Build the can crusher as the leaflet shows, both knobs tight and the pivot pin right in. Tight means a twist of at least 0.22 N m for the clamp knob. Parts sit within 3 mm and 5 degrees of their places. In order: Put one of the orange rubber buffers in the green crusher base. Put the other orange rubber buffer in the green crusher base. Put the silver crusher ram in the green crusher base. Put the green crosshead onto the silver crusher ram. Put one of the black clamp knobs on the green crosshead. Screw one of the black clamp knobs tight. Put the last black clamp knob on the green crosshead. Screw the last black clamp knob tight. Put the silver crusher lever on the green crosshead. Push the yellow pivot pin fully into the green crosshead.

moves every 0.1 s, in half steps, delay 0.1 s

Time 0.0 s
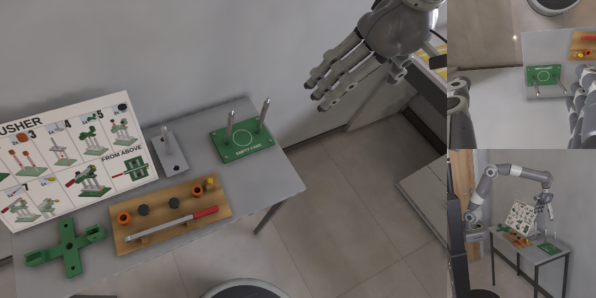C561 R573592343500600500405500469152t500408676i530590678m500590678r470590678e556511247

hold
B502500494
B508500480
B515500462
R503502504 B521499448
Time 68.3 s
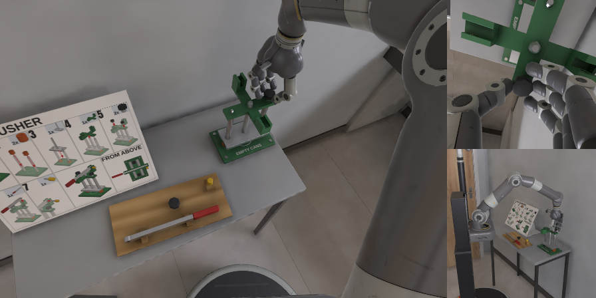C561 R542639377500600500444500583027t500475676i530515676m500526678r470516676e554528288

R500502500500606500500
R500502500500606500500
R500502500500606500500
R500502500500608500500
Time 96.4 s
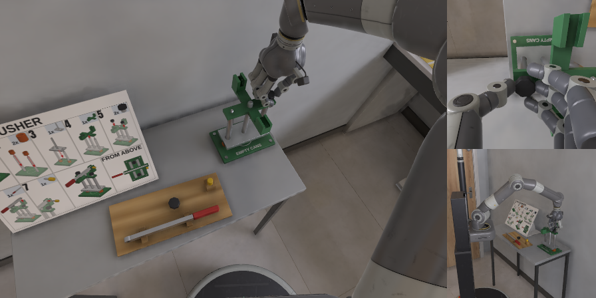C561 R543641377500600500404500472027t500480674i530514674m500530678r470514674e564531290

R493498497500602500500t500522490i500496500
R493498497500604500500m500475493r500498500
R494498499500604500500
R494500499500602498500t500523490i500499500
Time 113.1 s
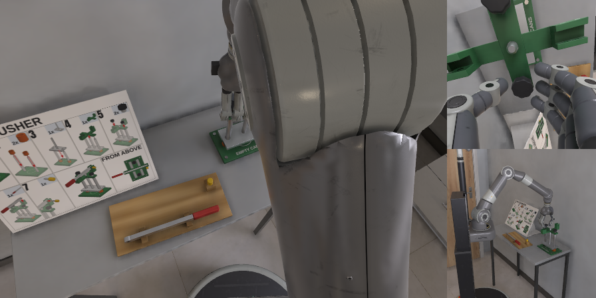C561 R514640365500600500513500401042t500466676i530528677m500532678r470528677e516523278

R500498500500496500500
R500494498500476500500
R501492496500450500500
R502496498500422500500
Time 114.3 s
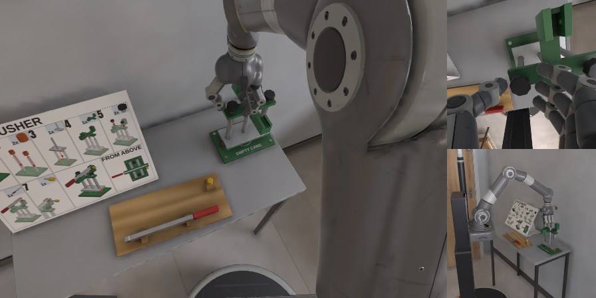C561 R515639364500600500596500526042t500466676i530531678m500532678r470531678e529521280

R500500502500394500500
R498500500500394500500
R498500500500394500500
R500500500498394500500
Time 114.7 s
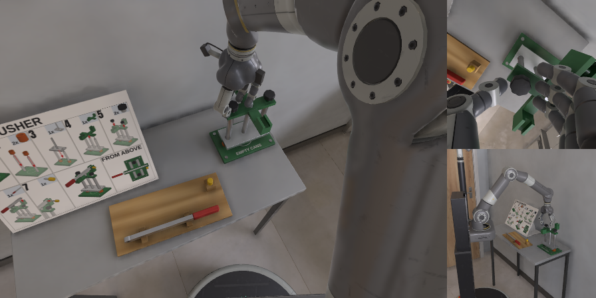C561 R514639365500600501546499589042t500466676i530531678m500532678r470531678e535521281

R500500500498394500500
R500500500500392500500
R500500500500392500500
R500500498500394500500
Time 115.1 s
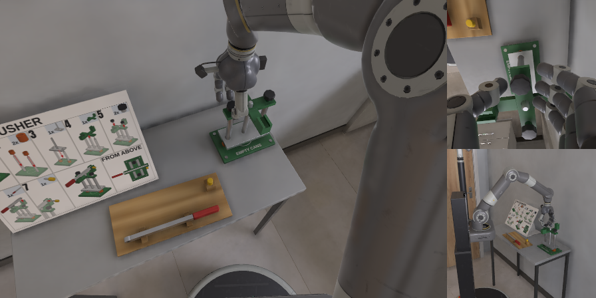C561 R514639365500600500466500594042t500466676i530531678m500532678r470531678e541522282

R500500500500394500500
R500500498500394500500
R498500498500394500500e532508509
R500500500500396500500
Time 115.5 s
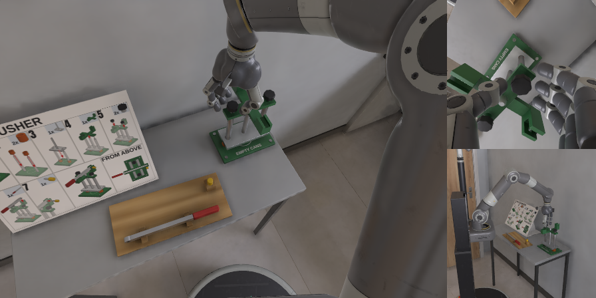C561 R514639364500600500408500539042t500466676i530531678m500532678r470531678e546523283

R502500500500398500500
R500500498500398500500
R500502498500402500500t500504500i500497501m500497501r500498501
R502504502500418500500t500505500i500496501m500496501r500496501
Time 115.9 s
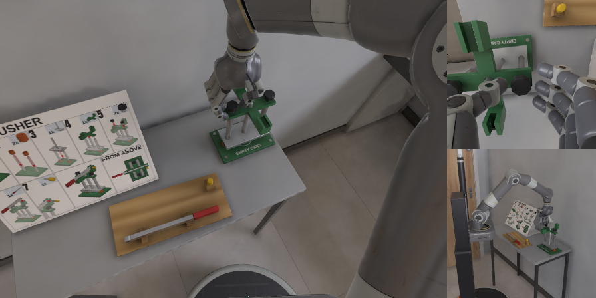C561 R514639364500600501407500462042t500466676i530531678m500532678r470531678e553524285

R503504504500440498500t500505500i500495500m500495500r500495500
R500504502500466498500t500505500i500494500m500494500r500494500
R500502500t500505500i500495500m500494500r500495500
Rt500505498i500497499m500497499r500498499
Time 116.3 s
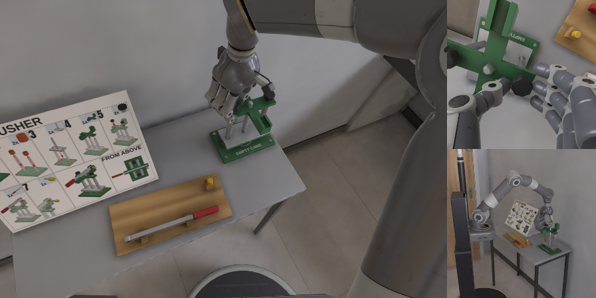C561 R514640365500600500429500430031t500472676i530525678m500526678r470525678e556526287

Rt500512496i500495498m500494498r500495498
R502500500500504500500t500513495i500495498m500492497r500495498
R502498500500520500500i500496498m500491497
R500498498500544500500
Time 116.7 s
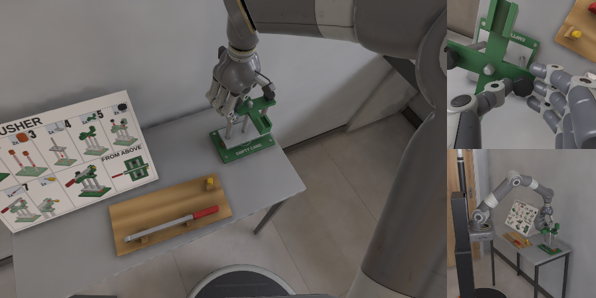C561 R515640365500600500426500432028t500476675i530520677m500527678r470520676e556526287

R500498498500572500500t500511496i500497499m500487496r500496499
R500498498500592500500t500511497m500487497
R500498498500600500500i500498500r500498500
R498498498500600500500t500510497m500488497
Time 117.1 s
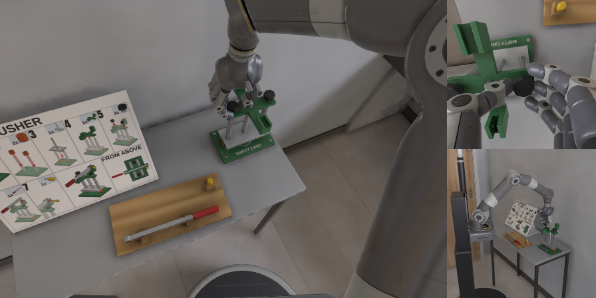C561 R515640365500600500401500484028t500476675i530517675m500527678r470516676e552525286

R498498498500600500500i500500501m500489498
R498500498500602500500t500508498i500501501m500490498r500501501
R498500498500604500500t500506498i500502501m500491498r500502501
R498500500500606500500t500504499i500502501m500492498r500502501e479494493
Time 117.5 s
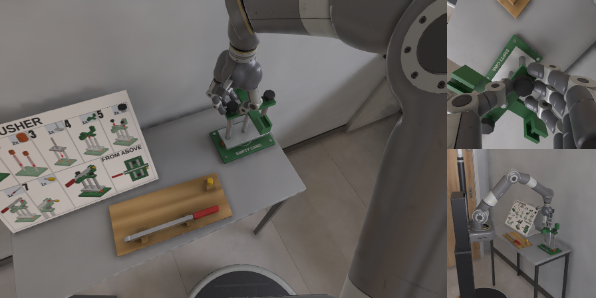C561 R515640364500600500419500559028t500476675i530517676m500527679r470517677e547523284

R498500500500606500500t500503499i500503501m500493498r500503500
R498500500500606500500t500503499r500503500
R498500500500606498500t500503499m500494498
R498500500500606498500m500493498
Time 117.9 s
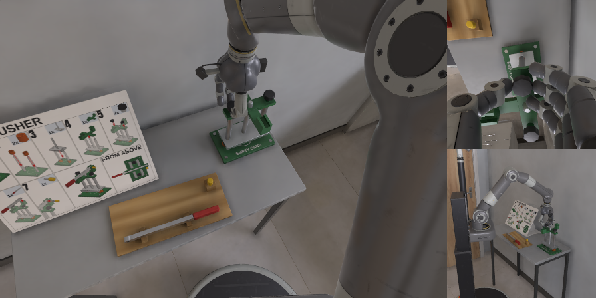C561 R514640364500600500487500599029t500474676i530520677m500526679r470520677e541522282

R500500500500606500500t500506498r500499500
R500500500502608500500t500507498i500499500m500492498r500498500
R500500502502608500500t500508498
R500500502500606500500
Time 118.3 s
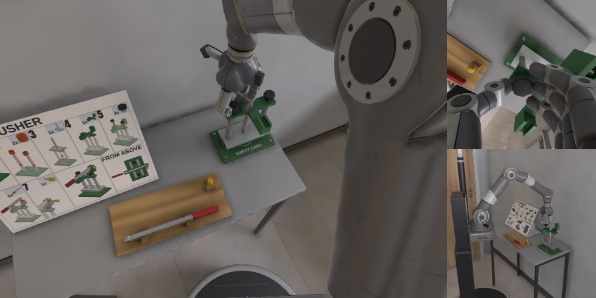C561 R514640364500600500564500577028t500474676i530520677m500526679r470519677e535521281

R500500502500606500500t500507498
R500500502500606500500t500506498m500493498e479502495
R500500502500606500500t500505499r500501500
R502500502500608500500t500504499i500501500
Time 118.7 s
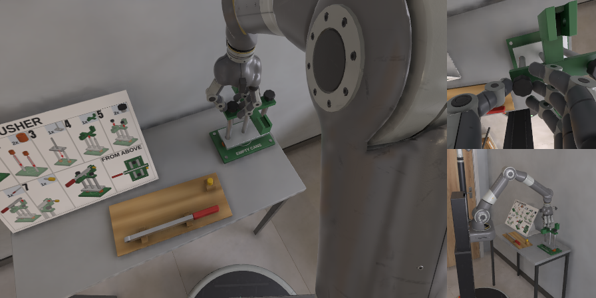C561 R514640364500600500600500506028t500475676i530519677m500527679r470519677e529521280

R502500502500608500500m500494498
R502500502500606500500t500504499r500501500
R502500502500606498500i500501500m500493498
R502500502500606498500
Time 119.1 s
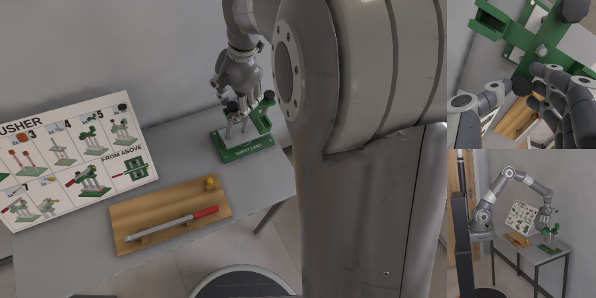C561 R514640364499600500572501431029t500474676i530520677m500526678r470520677e523522279

R502500500500592500500
R502500500500570500500
R502500500500542500500t500502499m500497499
R502500500500518500500t500499500m500501500
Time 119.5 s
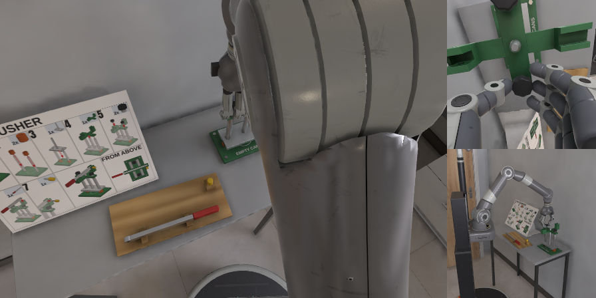C561 R514640365500600500517500402029t500474676i530520677m500527679r470520677e517523278

Rt500498500i500502500m500502500r500502500
Rt500497500i500503500m500503500r500503500
Rt500496500i500505500m500504500r500505500
Rt500494500i500508501m500505500r500508501
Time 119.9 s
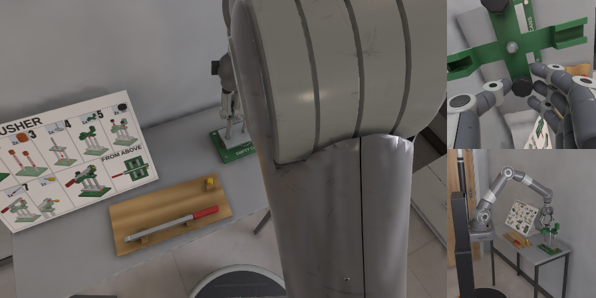C561 R514640365500600500513500401034t500472676i530523677m500529679r470522677e516523278

Ri500508501m500502500r500508501
hold
Ri500503500
hold
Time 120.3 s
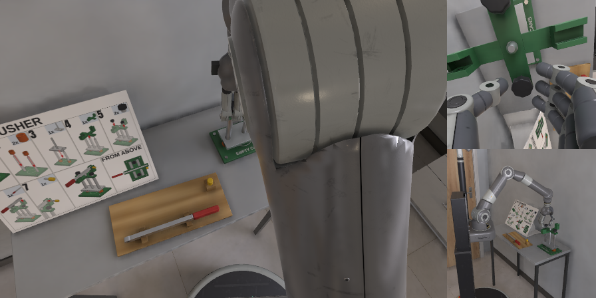C561 R514640365500600500514500401042t500467676i530530678m500532679r470530678e516523278

R500498500500486500500m500499499r500501500
R500496498500462500500
R502494498500436500500
R502498498500412500500e533490503
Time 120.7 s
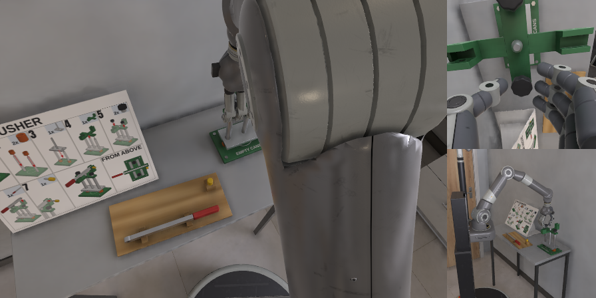C561 R514640364500600500533500406041t500466676i530531678m500531678r470531678e517523278

R502500500500396500500
R502500500500394500500
R500500500500394500500
R498500500500394500500
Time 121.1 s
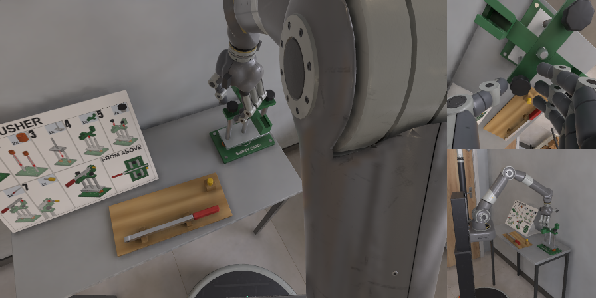C561 R515640364500600500590500456041t500466676i530531678m500531678r470531678e524521279

R500498502500392500500
R500498502500394500500
R500500500500394500500
R500500500500394500500
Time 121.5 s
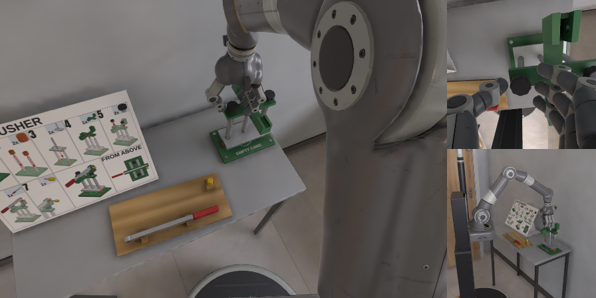C561 R515639364500600500593500536041t500466676i530531678m500531678r470531678e530521280

R500500500500394500500
R500500500500394500500
R500500500498392500500
R500500500498394500500
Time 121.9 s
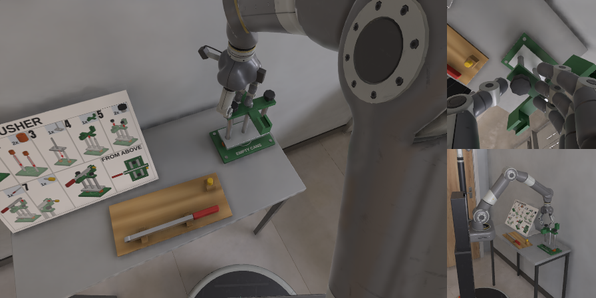C561 R514639364500600500537500593041t500466676i530531678m500531678r470531678e535521281

R500500500500394500500e534504509
R500500500500394500500
R500500500500394500500
R498500498500394500500
